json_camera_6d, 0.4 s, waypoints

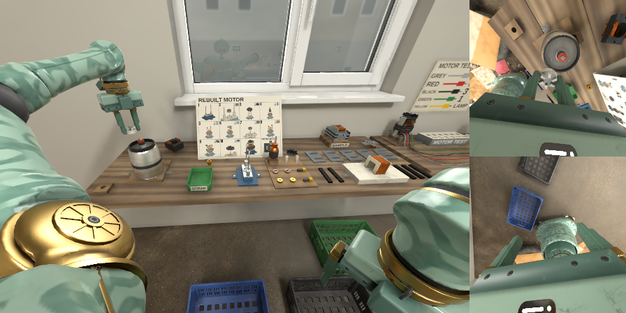R 199 232 255, 1 85 53, 64 41 -65, 110. L -362 -97 589, -2 85 53, 68 -38 63, 33. Base. Head 50 32. Camera 455, 0 -85 -53
{"right": {"position": [0.199, 0.232, 0.255], "rotation": [0.765, -0.349, 0.542, 0.645, 0.405, -0.648], "gripper": 0.110}, "left": {"position": [-0.362, -0.097, 0.589], "rotation": [-0.737, -0.369, 0.566, 0.675, -0.379, 0.633], "gripper": 0.033}, "base": [0.000, 0.000, 0.000], "head": [0.873, 0.558]}

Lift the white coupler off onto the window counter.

{"right": {"position": [0.199, 0.231, 0.256], "rotation": [0.766, -0.342, 0.544, 0.643, 0.407, -0.649], "gripper": 0.110}, "left": {"position": [-0.358, -0.013, 0.569], "rotation": [-0.537, -0.444, 0.717, 0.844, -0.268, 0.465], "gripper": 0.023}, "base": [0.000, 0.000, 0.001], "head": [0.872, 0.558]}
